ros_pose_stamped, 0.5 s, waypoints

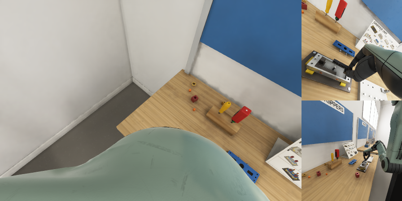R 135 -371 106, 5 -4 -100, 79 -62 7, 2, tips 20 39 148, 22 66 150, 8 54 76, -13 51 68. Base. Camera 96 16 887, 49 12 -86, 24 -97 0
pose: {position: {x: 0.1350, y: -0.3706, z: 0.1065}, orientation: {x: 0.899, y: 0.437, z: 0.013, w: 0.030}}
gripper: {position: 0.0021}
thumb: {thumb_x: 0.0204, thumb_y: 0.0387, thumb_z: 0.1484}
index: {index_x: 0.0219, index_y: 0.0658, index_z: 0.1502}
middle: {middle_x: 0.0083, middle_y: 0.0540, middle_z: 0.0757}
ring: {ring_x: -0.0133, ring_y: 0.0515, ring_z: 0.0678}
base: {forward: 0.0000, left: 0.0000, turn_left: 0.000}

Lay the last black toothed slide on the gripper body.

pose: {position: {x: 0.1364, y: -0.3735, z: 0.1068}, orientation: {x: 0.881, y: 0.468, z: 0.056, w: 0.035}}
gripper: {position: 0.0004}
thumb: {thumb_x: 0.0239, thumb_y: 0.0578, thumb_z: 0.1423}
index: {index_x: 0.0256, index_y: 0.0479, index_z: 0.1434}
middle: {middle_x: 0.0083, middle_y: 0.0540, middle_z: 0.0758}
ring: {ring_x: -0.0133, ring_y: 0.0507, ring_z: 0.0683}
